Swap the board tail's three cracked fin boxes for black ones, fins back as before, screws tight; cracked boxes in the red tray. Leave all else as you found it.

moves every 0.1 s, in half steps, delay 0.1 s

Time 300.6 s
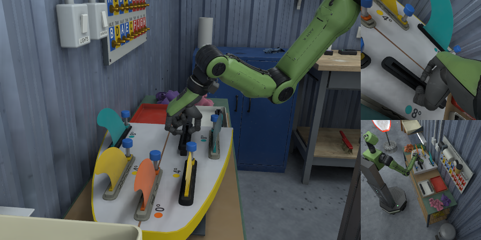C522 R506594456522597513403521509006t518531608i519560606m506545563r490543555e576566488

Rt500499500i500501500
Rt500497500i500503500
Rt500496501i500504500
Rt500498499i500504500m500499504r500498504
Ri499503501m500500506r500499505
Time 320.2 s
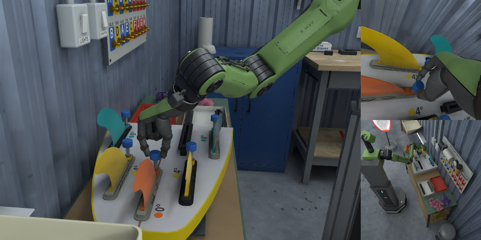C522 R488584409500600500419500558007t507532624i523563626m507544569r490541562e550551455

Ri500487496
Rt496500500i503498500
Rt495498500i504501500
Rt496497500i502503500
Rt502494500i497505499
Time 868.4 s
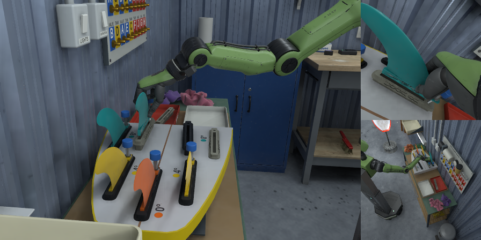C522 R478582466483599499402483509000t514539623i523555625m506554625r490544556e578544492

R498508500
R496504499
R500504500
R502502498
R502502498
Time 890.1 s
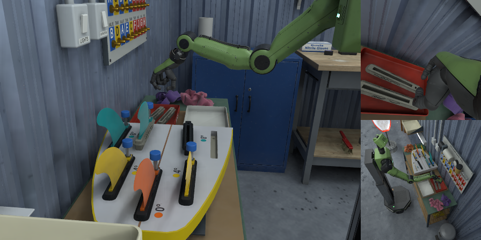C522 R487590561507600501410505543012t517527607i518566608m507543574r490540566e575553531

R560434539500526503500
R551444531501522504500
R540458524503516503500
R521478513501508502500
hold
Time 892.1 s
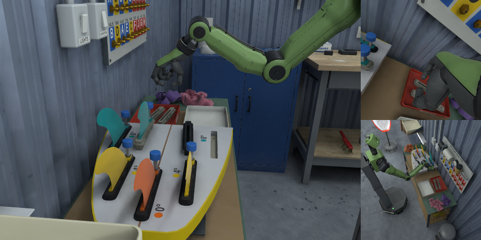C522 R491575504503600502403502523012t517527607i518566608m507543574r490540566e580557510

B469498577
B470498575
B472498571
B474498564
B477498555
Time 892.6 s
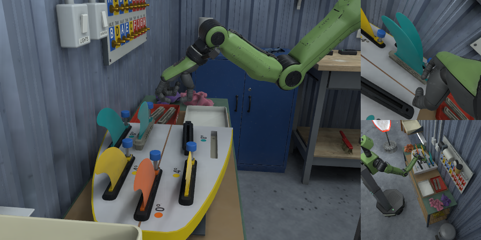C522 R500575461502600503400502496012t517527607i518566608m507543574r490540566e584557491

B481499546
B485499536
R498502500 B489499526
B494499515
R500502502
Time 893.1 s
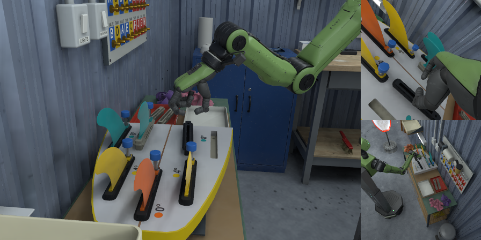C522 R508575444501600503401502484012t517527607i518566608m507543574r490540566e588557484

hold
hold
hold
hold
R500500516498508502500
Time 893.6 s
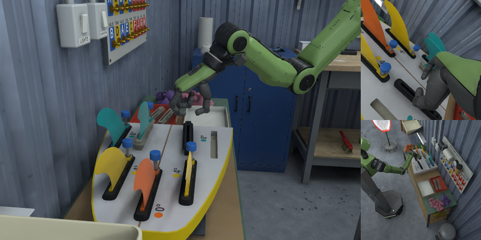C522 R508575444501600503401502483012t517527607i518566608m507543574r490540566e588557483

R499506536496516503500
R499516552493524505500
R499528556493526505500
R499542540494518503500
R498550516
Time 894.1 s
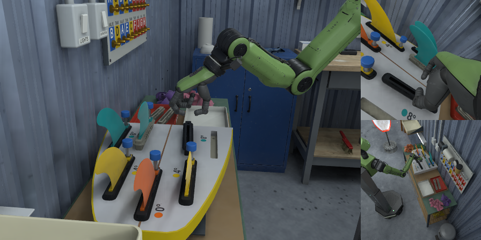C522 R508580455498600499400498501012t517527607i518566608m507543574r490540566e591559492

R499550504498502500500
R500540500498500500500
R500522500
hold
hold
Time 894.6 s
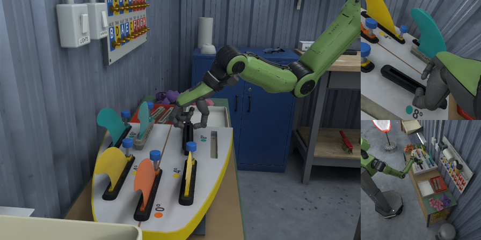C522 R508590456498600497400498502012t517527607i518566608m507543574r490540566e594562495

hold
R500510500498500502500
R500520502
R500524502498500502500
R500520500
R500512498
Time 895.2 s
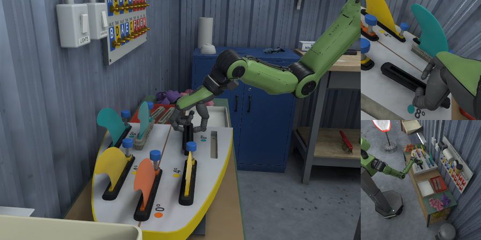C522 R508593456497600495400497502012t517527607i518566608m507543574r490540566e596563495

R500504500
R500500500
hold
R500500498t500504500i500495500
Rt500505500
Ri500494500
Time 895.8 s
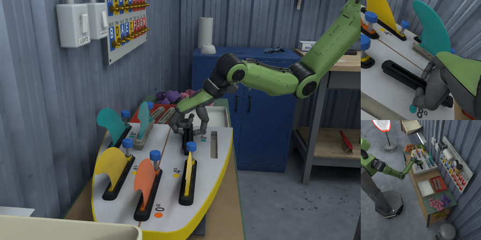C522 R508595456497600495400497502011t517528607i518565608m507543574r490540566e596563495

hold
Rt500500498i500497498
Rt500503497i501495496m500500498r500501498
Rt501507496i502492495m500500497r500500497
Rt501508497m500500497r500500497
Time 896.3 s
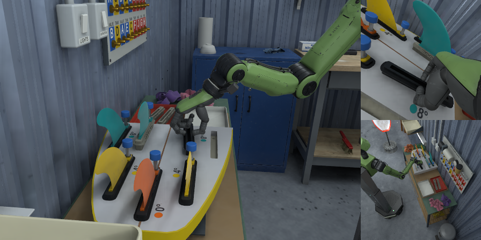C522 R508595455497600495400497502006t517531606i518561607m507543573r490540565e596563495

R500500502t501509497i502490496m500500497r500500497
Rm500500497r500500497
Rm500500497r500500497
Rt500509496m500500497r500500497
hold
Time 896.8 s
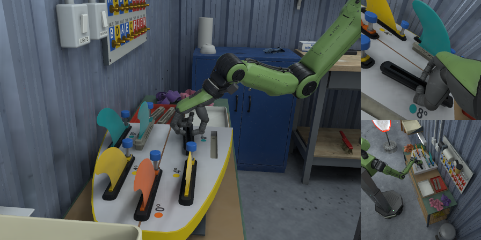C522 R508595456496600495400497502005t518532607i519560608m507543568r490540560e596563495

R502500500m500500497r500501498
R500492500
R500484498
R500468498502500500500m500501498r500501499
R500458500
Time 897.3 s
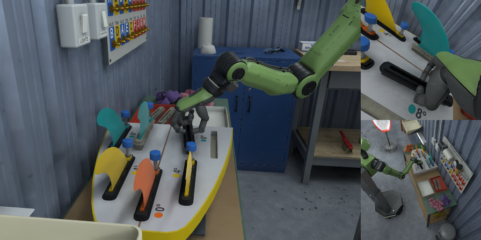C522 R508593456496600495400497502005t518532607i519560609m507543564r490541557e596563495

R502446502502502500500
R507444509502506500500t501509495m500501499r499501499
R520450533500516502500
R533460555496526501500
R544470568496532501500
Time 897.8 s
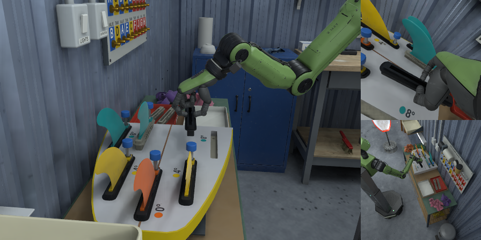C522 R510579460495600496401495511006t518532606i519560609m507545562r489543556e594562501

R545478570498532502500
R541486560500526500500
R531490544502520500500
R515494524500512500500
R505498507
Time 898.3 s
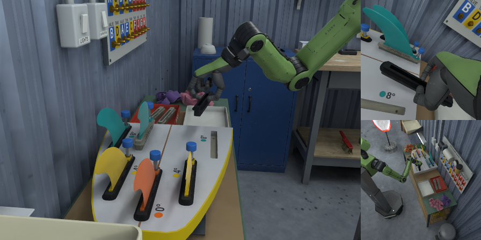C522 R520574476493600496406494534006t518532606i519560609m507545562r489543556e597561513

R500500500500500498500
hold
hold
B500500509
B500500526
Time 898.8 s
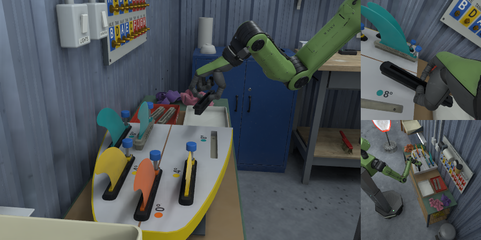C522 R520575476493600496406495535006t518532606i519560609m507545562r489543556e597561513

R501500496 B499500546
B499500558
R501498496t501508496i501490494 B500500561
B500500558
B500500550
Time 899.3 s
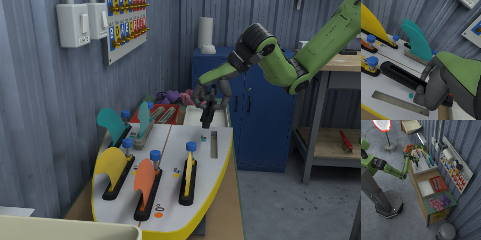C522 R522575449494600495402495519006t518532607i519560609m507545562r489543556e591562498

B501500536
B501500516
R499500502
hold
R501500503
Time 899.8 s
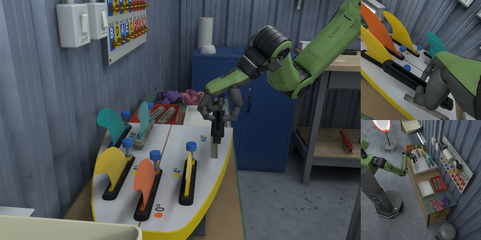C522 R525574432495600495400495508006t518532607i518560608m507545562r489543556e588561488

hold
hold
hold
hold
R505502515501508498500
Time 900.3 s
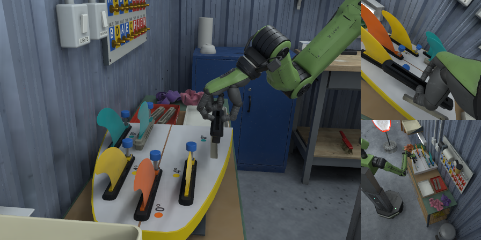C522 R524575432495600495400495508006t518532607i518560608m507545562r489543556e588561489

R508506534503514497500
R508512553507514499500
R506516563514508502500
R503516560522498500500
R501516548525488497500
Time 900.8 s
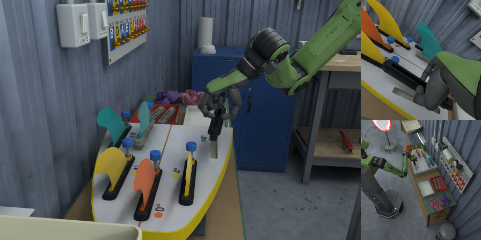C522 R526577442495600501401495516006t518532607i518560608m507545562r489543556e588560496

R499528539523484497500
R498538532519484497500
R499542519510490498500
R501538509501496498500
R502524501
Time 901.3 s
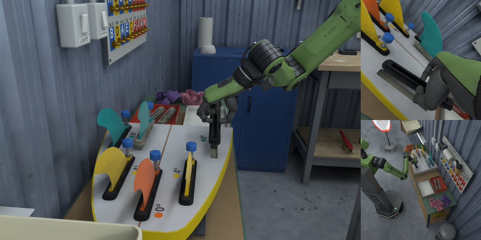C522 R526586453496598517400495504006t518532607i518560608m507545562r489543556e591560505

hold
hold
hold
hold
R501502498501500498500
R502508496502502496500
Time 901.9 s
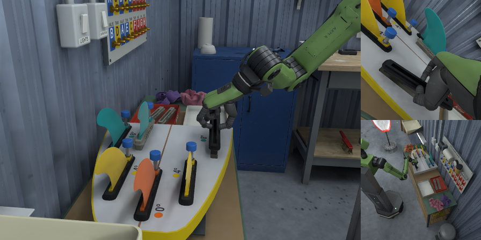C522 R526588453497598517400496504006t518532607i518560608m507545562r489543556e591560505

R502510496
R501508498498500499500
R500508500
R497510501
R497510501
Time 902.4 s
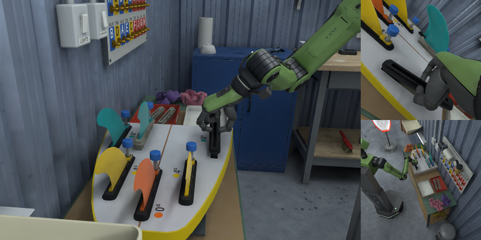C522 R526591453498599516400497504006t518532607i518560608m507545562r489543556e592561504

R500508500
R503508499498500499500
R503510499
R500510500
R500510500497500501500
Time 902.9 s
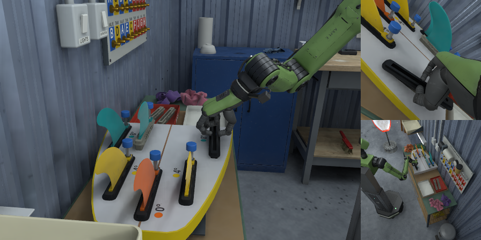C522 R526594453498599516400498504006t518532607i518560608m507545562r489543556e593562504

R500512500
R500510500
R500510500498500499500
R501510498
R500508500
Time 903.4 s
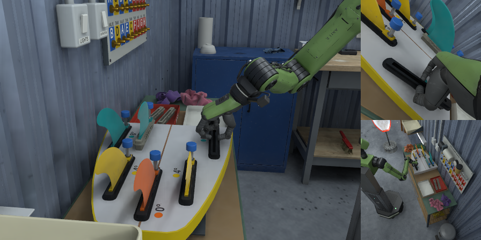C522 R526597453498599514400498504006t519532607i518560608m507545562r489543556e594562505

R500506500497500501500
R502508501
R501510503
R501512503
R499508502
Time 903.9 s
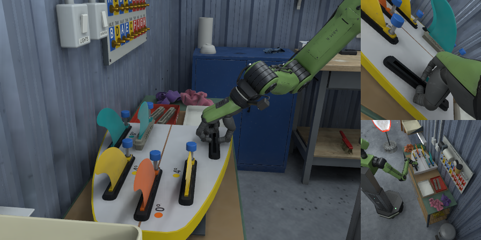C522 R526599453498599512400497504006t519532607i518560608m507545562r489543556e595562506

Rt499508496
hold
hold
R498500499
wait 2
R500500500
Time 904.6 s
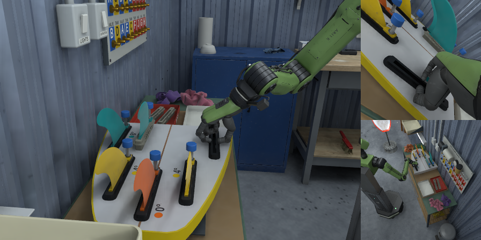C522 R526599453498599512400498504006t518532607i518560608m507545562r489543556e595563506

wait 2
Rt499505498i501493497
Rt500501500i500499500
Rt500499500i500501500
Rt500497500i499503500
R499502502t500495501i499504500
hold
Rt500498500i500503500
hold
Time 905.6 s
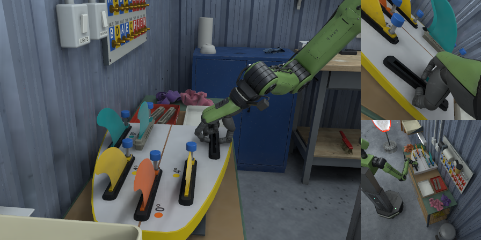C522 R526599453498599512400497504012t518528607i517565608m507545562r489543556e595562506

Rt500499499
hold
Rt500499500
hold
Rt500501501i499501501
R500494500
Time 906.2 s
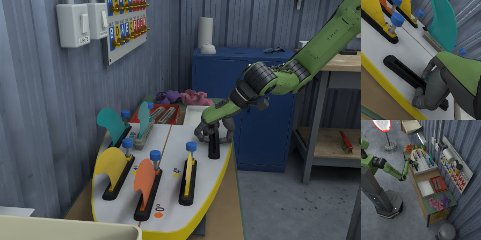C522 R526599453498599512400497504014t518527606i518566607m507545562r489543556e595562506

R500482500500502500500i499500501
R501468498502504501500m500499503r500499502
R501464498502506501500i500500499m500499506r501498506
R500470500502506501500t499500499i500500499r501497507
R500484500m500500506r500499506
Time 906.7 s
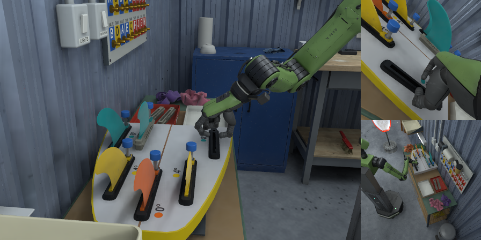C522 R526594453498599513400497507012t518528607i517566608m507544565r490542558e593561505

Rt499500500m499500506r500500504
R500500500r500500503
Rm500500503
Ri500501501m500500501
Rt501496506i499507509m500500508
